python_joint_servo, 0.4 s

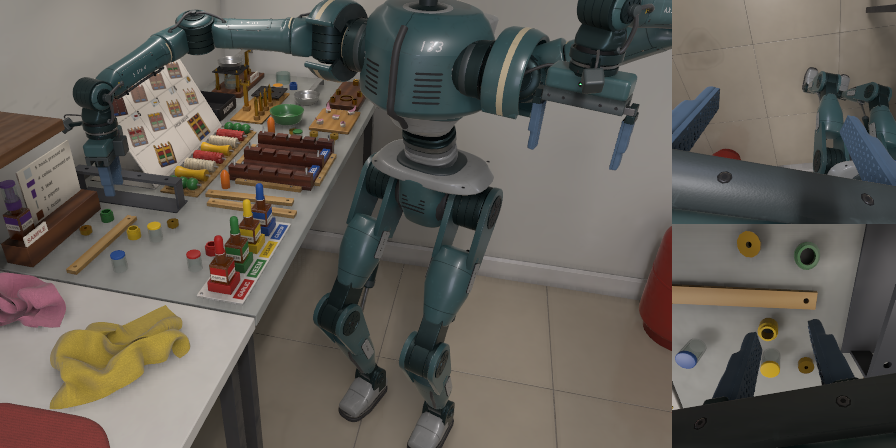R joints 95 63 -108 68 -83 78 -120, 500 -497 116, 0 0 -100, -83 -56 0, 43. L joints 16 119 5 114 125 -98 24, 305 396 373, 0 0 -100, 0 -100 0, 110. Torso joints 405. Base. Camera 1174 567 753, -70 -48 -53, -57 82 1
right.servo_j([1.651, 1.105, -1.891, 1.193, -1.442, 1.356, -2.099])
right.gripper.move(0.043)
left.servo_j([0.284, 2.070, 0.088, 1.994, 2.175, -1.704, 0.415])
left.gripper.move(0.110)
torso.move(0.405)
base.move(0.000, 0.000, 0.000)

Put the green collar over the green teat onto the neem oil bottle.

right.servo_j([1.505, 1.068, -1.874, 0.931, -1.377, 1.265, -2.575])
left.servo_j([0.286, 2.068, 0.086, 1.996, 2.174, -1.703, 0.416])
